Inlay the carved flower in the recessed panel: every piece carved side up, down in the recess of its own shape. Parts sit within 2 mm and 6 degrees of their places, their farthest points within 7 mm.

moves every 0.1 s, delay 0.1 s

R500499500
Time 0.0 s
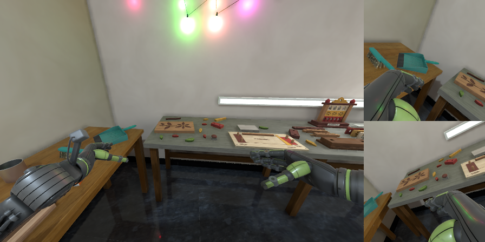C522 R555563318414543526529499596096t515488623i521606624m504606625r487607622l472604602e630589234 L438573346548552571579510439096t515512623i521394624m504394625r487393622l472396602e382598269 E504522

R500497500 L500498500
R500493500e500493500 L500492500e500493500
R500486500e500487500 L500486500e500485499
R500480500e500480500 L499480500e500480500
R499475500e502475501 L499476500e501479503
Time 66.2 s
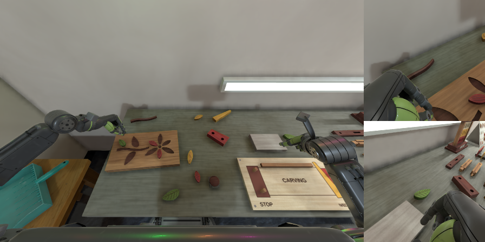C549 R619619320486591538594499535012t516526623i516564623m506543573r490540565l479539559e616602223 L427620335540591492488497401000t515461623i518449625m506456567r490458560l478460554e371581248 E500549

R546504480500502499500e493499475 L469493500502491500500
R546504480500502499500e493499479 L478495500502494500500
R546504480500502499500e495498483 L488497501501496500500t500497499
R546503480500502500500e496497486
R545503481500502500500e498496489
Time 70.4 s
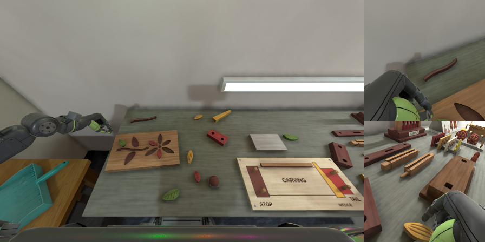C549 R707644287494591540597497522023t515521624i515573625m506543574r490540566l479539559e621594222 L414618336541591501502500400000t515460624i518449625m506456568r490458560l478460554e366565241 E500549

R500498500
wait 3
Rt500505500i500495500
hold
Rt500505500i500495500
Rt500504500i500495500
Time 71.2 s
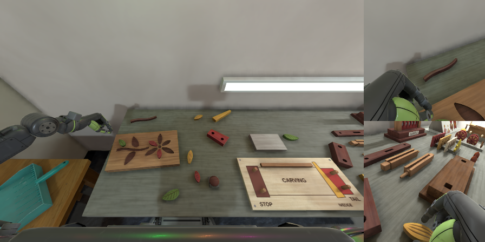C549 R707644286494591540597497522018t515524624i516570625m506543574r490540566l479539559e621594222 L414618336541591501502500400000t515460624i518449625m506456568r490458560l478460554e366565241 E500549

Rt500503500i500495500
Rt500503500i500495500
Rt499500500i500499500
Rt500506499i500493498m500500499r500500499l500500499
Rt501513497i502487496m500500497r500500497l500500497
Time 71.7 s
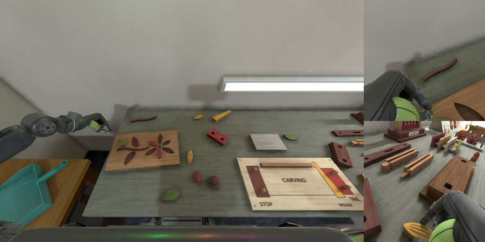C549 R707644287494591540597497522012t515527624i516565626m506543574r490540566l479539559e621594222 L414618336541591501502500400000t515460624i518449625m506456568r490458560l478460554e366565241 E500549

Rt501517495i502484494l501500497
Rm500500497r500500497
Rt501518495i502484495m500500497r500500497l501501498
Rt502517495m500500497l501500498
Rm500500497r500500497l500500498
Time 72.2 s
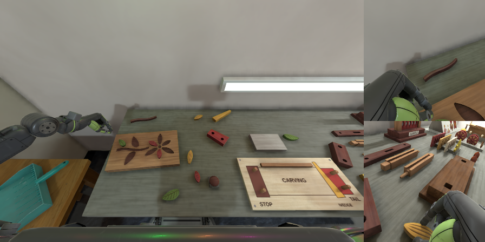C549 R707644287494591540597497523010t515529624i515563625m506544570r490540562l479540556e621594222 L414618336541591501502500400000t515460624i518449625m506456568r490458560l478460554e366565241 E500549

Rm500500497l500500498
R500494500m500500497r500501497l500500498
R500485500
R496474502m500500497r500501498l500501498
R491466504500498500500
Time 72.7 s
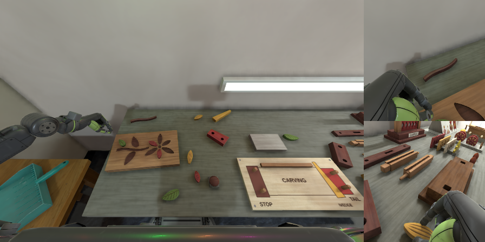C549 R707641286494591540597497522010t515529624i515564625m506544566r490541558l479540553e622593221 L414618336541591501502500400000t515460624i518449625m506456568r490458560l478460554e366565241 E500549

R481466508499496500500
R468472513500493501500m500501499r499501499l500501499e497497482
R458481517500490501500
R454488518500489501500
R453493519500489501500r500502499
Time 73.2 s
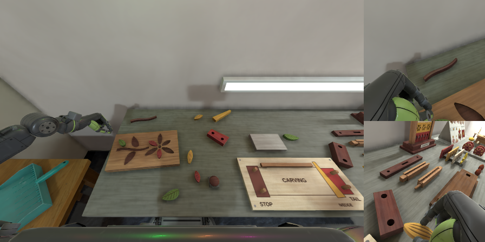C549 R694626292490592539595497532010t515529624i515564625m506545563r490542556l478541551e621591213 L414617336541591501502500400000t515460624i518449625m506456568r490458560l478460554e366565241 E500549

R453495520500489501500
R453496520500489501500
R452497519500489501500e495503494
R453497519500489501500e497501495
R453497520500489501500e499501498
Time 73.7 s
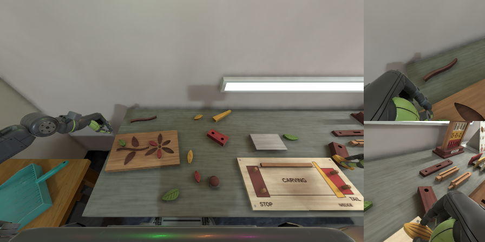C549 R668623302481592536586498550010t515529624i515564625m506545563r490543556l478542551e617594208 L414617336541591501502500400000t515460624i518449625m506456568r490458560l478460554e366565241 E500549

R453496520500489501500
R453496519500489501500
R454496519500489501500
R454496519500489500500
R454495520500489500500
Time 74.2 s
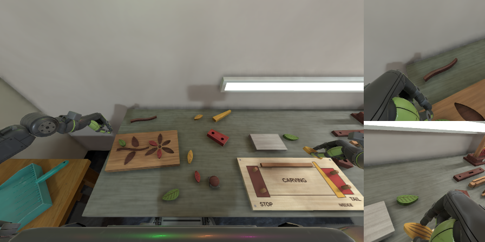C549 R642621313474591531574499567010t515529624i515564625m506545563r490543556l478542551e617595209 L414617336541591501502500400000t515460624i518449625m506456568r490458560l478460554e366565241 E500549

R454496519500489501500e508494512
R454496519500489501500
R453496519500490501500
R453496519500490501500
R454496519500489500500
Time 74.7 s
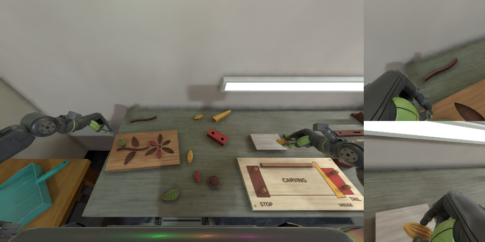C549 R616619323468591525559499581010t515529624i515564625m506545563r490543556l478542551e621593217 L414617336541591501502500400000t515460624i518449625m506456568r490458560l478460554e367565241 E500549

R455496519500489500500
R454496519500489501500
R459496517500490501500
R467496514500493501500
R479497509500495501500
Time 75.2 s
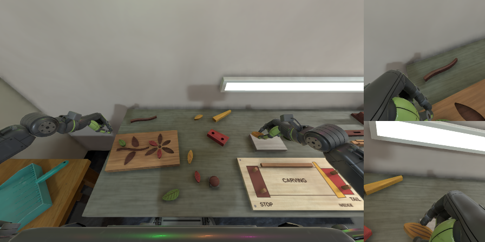C549 R591617333463591517542500591010t515529624i515564625m506545563r490543556l478542551e626587232 L414617336541591501502500400000t515460624i518449625m506456568r490458560l478460554e367565241 E500549

R491498503
hold
hold
hold
hold
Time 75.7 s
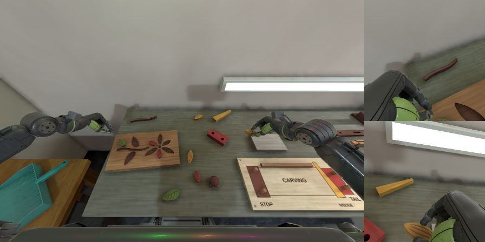C549 R585617335462591515537500593010t515529624i515564625m506545563r490543556l478542551e627587237 L414617336541591501502500400000t515460624i518449625m506456568r490458560l478460554e367565241 E500549

hold
R501500500
R501501500
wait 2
R500499500
B500501500
B499509500
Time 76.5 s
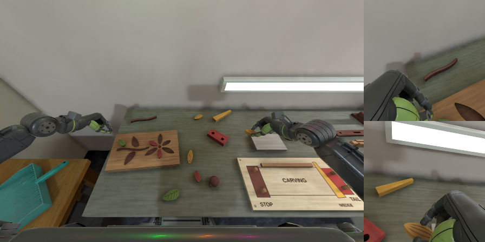C549 R585617335462591515538500593010t515529624i515564625m506545563r490543556l478542551e627587236 L414617336541591501502500400000t515460624i518449625m506456568r490458560l478460554e367565241 E500549

B499521500
R497497499500500499500 B499529500
B499526500
hold
R504502500
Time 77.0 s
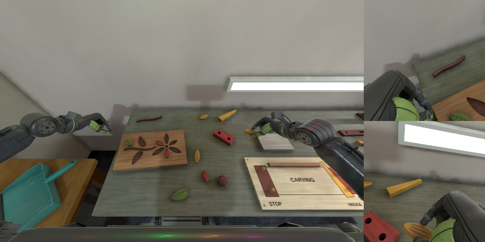C549 R585617335463591515537500593010t515529624i515564625m506545563r490543556l478542551e628587237 L414618336541591501502500400000t515460624i518449625m506456568r490458560l478460554e368565241 E500549

hold
hold
hold
hold
hold
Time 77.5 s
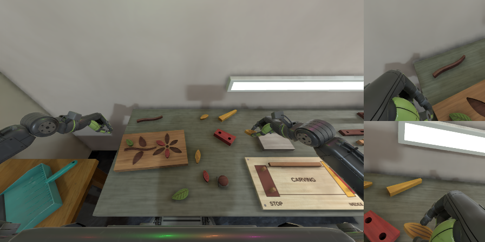C549 R585617335462591515538500593010t515529624i515564625m506545563r490543556l478542551e625587236 L414617336540591501502500400000t515460624i518449625m506456568r490458560l478460554e365565241 E500549

R500499500
hold
hold
R491500499500498500500
R479501497500495500500
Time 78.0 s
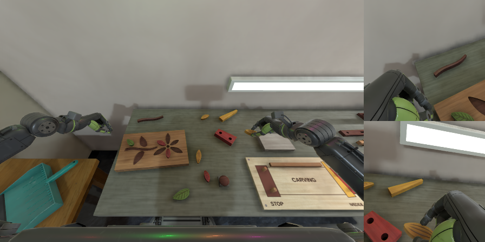C549 R585617335462591515538500593010t515529624i515564625m506545563r490543556l478542551e626587237 L414617336541591501502500400000t515460624i518449625m506456568r490458560l478460554e366565241 E500549

R467502496500492500500
R459502495500489500500
R453503495501488500500
R450504495501487501500
R448503494500486501500
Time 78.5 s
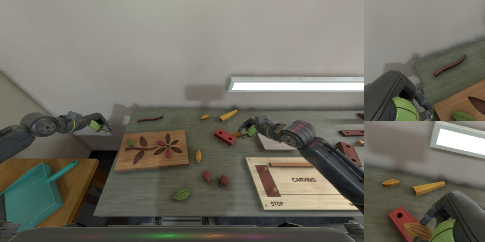C549 R566619333461591509522500598010t515529624i515564625m506545563r490543556l478542551e623593243 L414618336541591501502500400000t515460624i518449625m506456568r490458560l478460554e367565241 E500549

R448503494500486500500
R448503494500487500500
R449503494500487501500
R449503495500487501500
R449504495501487500500
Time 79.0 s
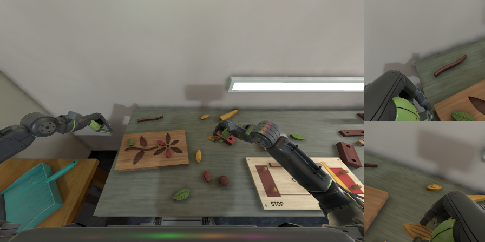C549 R537621330459591499496500600010t515529624i515564625m506545563r490543556l478542551e611605257 L414618336541591501502500400000t515460624i518449625m506456568r490458560l478460554e367565241 E500549

R448503494501487500500
R449503494500487501500
R449503494500487501500
R449503494500487501500
R449503494500487501500
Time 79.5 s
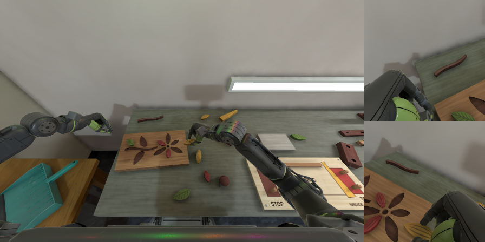C549 R508623327461591489471499596010t515529624i515564625m506545563r490543556l478542551e593613271 L414618336541591501502500400000t515460624i518449625m506456568r490458560l478460554e367565241 E500549

R449504494501487500500
R451503494501487500500
R455503495500488501500t501517495
R463506495500491501500
R472510496500493501500
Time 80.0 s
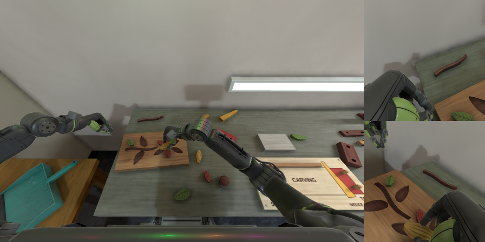C549 R480626323464591479448499585010t515529624i515564625m506545563r490543556l478542551e573615282 L415618336541591500502500400000t515460624i518449625m506456568r490458560l478460554e367565241 E500549

R485512498
R495512499
R500508499501500500500
hold
hold
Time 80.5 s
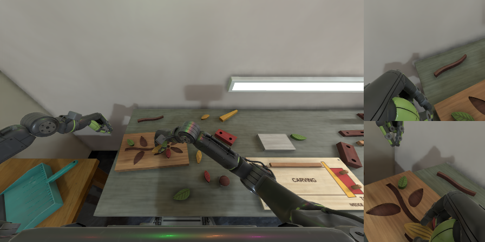C549 R472632322466591477442499582010t515529624i515564625m506545563r490543556l478542551e567617282 L415618336541591500502500400000t515460624i518449625m506456568r490458560l478460554e367565241 E500549

hold
hold
hold
R502498498
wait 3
R502505500
